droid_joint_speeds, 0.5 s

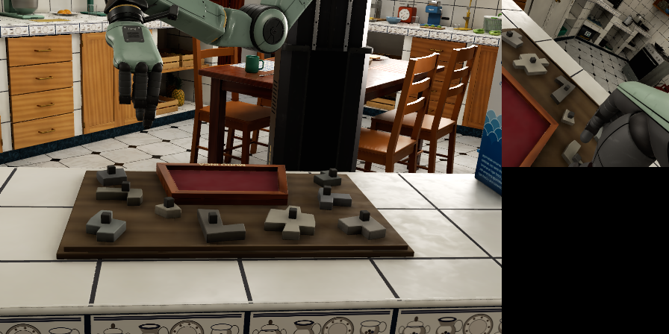R joints 65 38 74 36 -99 -64, 459 -511 1062, 0 1 -100, 99 16 0, 18, tips 19 28 149, 21 79 150, 8 53 89, -13 49 80. Torso joints 780. Base. Camera 1538 -542 1325, -93 20 -31, 19 98 6

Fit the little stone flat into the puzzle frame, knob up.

[-0.20, 0.15, -0.48, -0.04, 0.29, -0.14, 0.96, 0.002, 0.036, -0.006, 0.004, -0.023, -0.007, 0.000, 0.000, -0.006, 0.001, 0.000, -0.006, 0.000, 0.000, 0.000, 0.000]
